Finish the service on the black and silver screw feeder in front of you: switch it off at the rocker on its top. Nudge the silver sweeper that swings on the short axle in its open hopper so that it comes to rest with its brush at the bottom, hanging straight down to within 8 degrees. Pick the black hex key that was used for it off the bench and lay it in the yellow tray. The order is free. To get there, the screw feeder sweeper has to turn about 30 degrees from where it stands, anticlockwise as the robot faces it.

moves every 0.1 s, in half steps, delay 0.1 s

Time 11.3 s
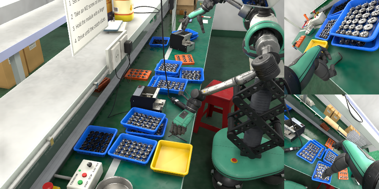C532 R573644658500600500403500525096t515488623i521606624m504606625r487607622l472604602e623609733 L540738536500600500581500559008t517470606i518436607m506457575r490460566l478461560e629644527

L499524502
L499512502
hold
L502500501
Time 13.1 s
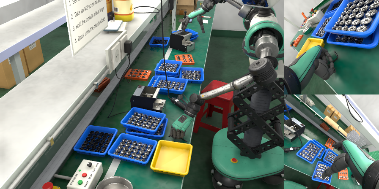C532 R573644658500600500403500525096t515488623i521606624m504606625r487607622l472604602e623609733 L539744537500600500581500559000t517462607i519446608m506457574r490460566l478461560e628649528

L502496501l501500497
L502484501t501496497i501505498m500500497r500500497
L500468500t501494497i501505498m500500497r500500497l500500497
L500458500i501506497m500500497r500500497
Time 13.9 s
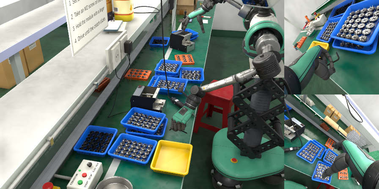C532 R573644658500600500403500525096t515488623i521606624m504606625r487607622l472604602e623609733 L540733537500600500581500559000t517462606i519447608m506456568r490460560l479460554e630641527

Lm500500497r500499498l500499498
hold
L501498498
L505492484500502500500m500499499r499499499l500499499
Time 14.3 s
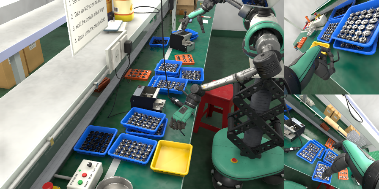C532 R573644658500600500403500525096t515488623i521606624m504606625r487607622l472604602e623609733 L540731537500600500581500559000t518462606i523448608m506456564r490459557l479459552e630640526

L509488464500504500500
L509486433500508500500
L501486410500512500500t502492496m500499499r500498499
L482496399500514500500
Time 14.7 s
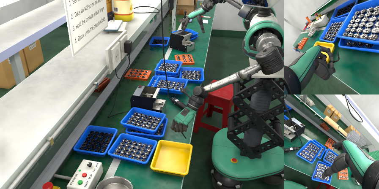C532 R573644658500600500403500525096t515488623i521606624m504606625r487607622l472604602e623609733 L541729527500600500583500555000t518462606i523448608m506455563r490459557l478458551e632635526

L462510402500516500500
L451526409500514500500
L451538421499512502500
L468550451
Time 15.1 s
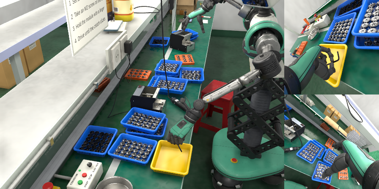C532 R573644658499600500403500525096t515488623i521606624m504606625r487607622l472604602e623609733 L533732507501600500589499546000t518462606i523448608m506455562r490457556l478458551e630641527

L488554481
L499544497
L500528500
L499514502
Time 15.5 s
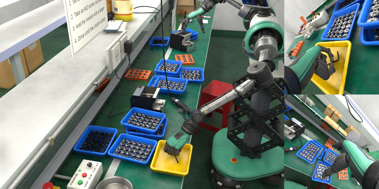C532 R573644658500600500403500525096t515488623i521606624m504606625r487607622l472604602e623609733 L531742502500600500590500544000t518462606i523448608m506455562r490457556l478458551e626653529

hold
hold
L502500501
Lt503494497i498508495
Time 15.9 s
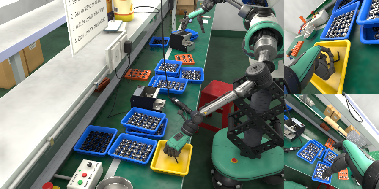C532 R573644658500600500403500525096t515488623i521606624m504606625r487607622l472604602e623609733 L531743502500600500589500545000t518462606i523448608m506455562r490457556l478458551e626655530

Lt501498499i499503498
L500498500t500501500i501500500
Lt499501500i502499500
L500492500t499502500i501498500
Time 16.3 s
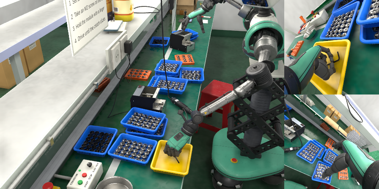C532 R573644658500600500403500525096t515488623i521606624m504606625r487607622l472604602e623609733 L531744502500600500589500545000t518463607i522448608m506455562r490457556l478458551e626655530

L500478500t500503500i501497500
L502458501t500506501i500492500m500501503r500501502l500501502
L505432503t500510501i498488500m500502507r500501504l501502503
L511410509t499509499i496487500m500502507r500503505l501502506
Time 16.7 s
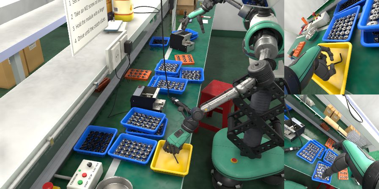C532 R573644658500600500403500525096t515488623i521606624m504606625r487607622l472604602e623609733 L531739502500600500590500545001t518466607i524444608m506455563r490457556l478458551e627651529

L525402517i496491500m500501507r500501506l500501504
L536408526t500502499m500500505r500500504l500500503
L536428526i498499500r500499503l500500502e533420499
L527452521i498500500m500499502r500500502
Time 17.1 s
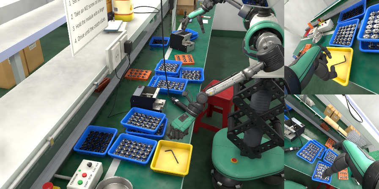C532 R573644658500600500403500525096t515488623i521606624m504606625r487607622l472604602e623609733 L536718506499600499590501544015t517475606i519431608m506457573r490459563l478460557e633632526

L515478511i498500500l500500502
L505494503m500500501r500501501
Lr500501501l500500501
Ll501501501
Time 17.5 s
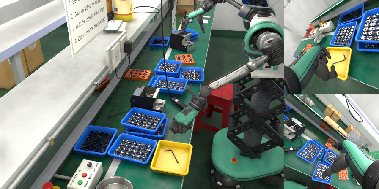C532 R573644658500600500403500525096t515488623i521606624m504606625r487607622l472604602e623609733 L539714508500600500590500544016t517475606i517431608m506456574r490460565l478460559e636625526

Lr500500501
hold
hold
hold
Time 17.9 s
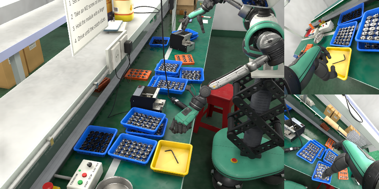C532 R573644658500600500403500525096t515488623i521606624m504606625r487607622l472604602e623609733 L539714508500600500590500544015t517475606i517431608m506457574r490460566l479461560e636626526

hold
hold
hold
hold
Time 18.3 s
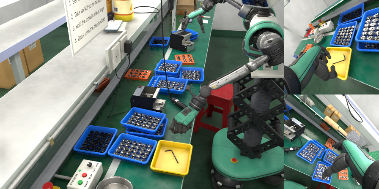C532 R573644658500600500403500525096t515488623i521606624m504606625r487607622l472604602e623609733 L539714508500600500590500544015t517475606i517431608m506457574r490460566l479461560e636626526

done
